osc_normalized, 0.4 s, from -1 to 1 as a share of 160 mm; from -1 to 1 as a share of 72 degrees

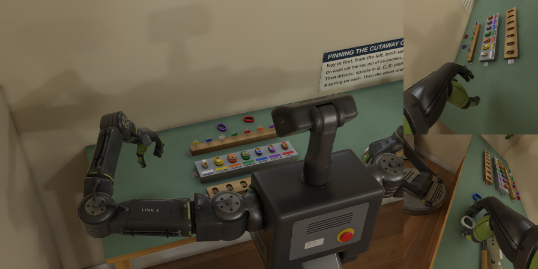R 281 -405 815, 0 -1 -100, 25 97 -1, 43, tips 15 18 125, 24 76 125, 6 76 125, -10 40 67, -21 39 60. L 449 338 954, -1 0 -100, -58 81 1, 50, tips 15 -15 125, 24 -79 125, 6 -80 126, -10 -40 66, -21 -39 59. Base. Camera -745 488 1998, 75 -20 -63, -29 -96 -4

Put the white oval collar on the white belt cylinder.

[-0.004, -0.003, -0.008, 0.000, 0.000, 0.000, 0.43, -0.001, 0.088, 0.000, 0.000, -0.078, -0.001, 0.000, -0.078, -0.005, 0.000, 0.000, 0.000, 0.000, 0.000, 0.000, -0.002, 0.002, 0.000, 0.000, 0.000, 0.000, -0.03, 0.000, 0.000, 0.000, 0.000, 0.000, 0.000, 0.000, 0.000, 0.000, 0.000, 0.000, 0.000, 0.000, 0.000, 0.000, 0.000, 0.000, 0.000]
